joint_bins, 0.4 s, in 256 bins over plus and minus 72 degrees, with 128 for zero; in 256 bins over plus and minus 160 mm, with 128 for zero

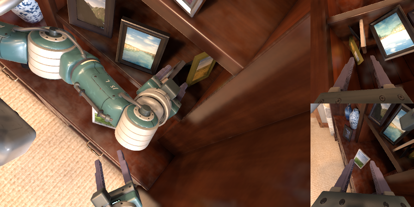R joints 58 40 -52 91 -72 78 -74, 350 -45 450, -12 75 -64, 93 32 20, 45. L joints 79 -6 -61 56 8 -113 71, 511 128 528, 51 61 -61, -65 73 19, 46. Torso joints 622. Camera 352 -85 1048, 19 28 -94, 98 -9 17

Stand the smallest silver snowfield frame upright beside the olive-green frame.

128 128 128 128 128 128 128 143 135 123 131 120 130 128 124 203 128
